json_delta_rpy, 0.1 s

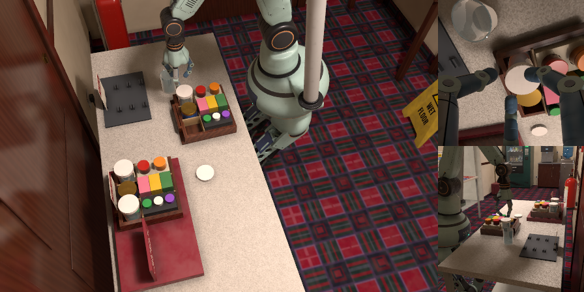R 337 -2 147, 1 1 -100, -70 71 0, 40, tips 0 -28 146, 24 14 147, -24 14 147. Base. Camera 432 1053 1260, -13 -54 -83, -97 23 0

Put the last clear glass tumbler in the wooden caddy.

{"arm": {"position": {"x": 11.9, "y": -26.8, "z": 3.3}, "rotation": {"roll": 0.1, "pitch": 0.0, "yaw": -4.8}}}
